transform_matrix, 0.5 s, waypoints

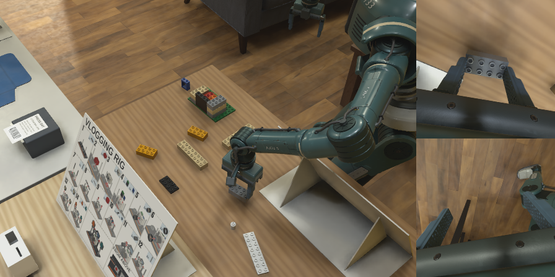R 308 -357 83, 0 -1 -100, -99 16 0, 110. L 361 466 48, 0 0 -100, 94 -35 0, 57. Base. Camera 204 1267 1144, 21 -65 -73, -95 -30 0
right matrix: -0.165 -0.986 -0.002 0.308 -0.986 0.165 -0.006 -0.357 0.006 0.000 -1.000 0.083; gripper: 0.110
left matrix: 0.352 0.936 0.002 0.361 0.936 -0.352 0.003 0.466 0.004 0.001 -1.000 0.048; gripper: 0.057
base: 0.000 0.000 0.000

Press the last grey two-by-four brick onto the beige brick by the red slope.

right matrix: -0.165 -0.986 -0.001 0.308 -0.986 0.165 -0.005 -0.357 0.005 0.000 -1.000 0.083
left matrix: -0.133 0.991 -0.001 0.462 0.991 0.133 0.005 0.315 0.005 0.000 -1.000 0.088; gripper: 0.046
